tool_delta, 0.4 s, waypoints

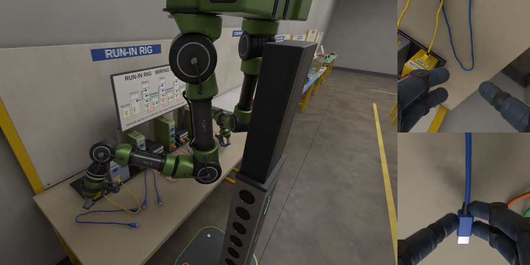R 227 793 1209, 7 99 13, -60 -6 80, 9, tips 0 -13 144, 12 14 146, -12 14 146. L -362 600 518, -28 91 31, -19 27 -95, 30, tips 0 24 145, 12 -23 146, -12 -23 147. Base. Camera 843, 2 50 87, 100 -5 0

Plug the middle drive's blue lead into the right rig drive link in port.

R504530454486496454491t500509497i500493498m500491497 L500500500500500500499t500499500i500500500m500501500 B500500500
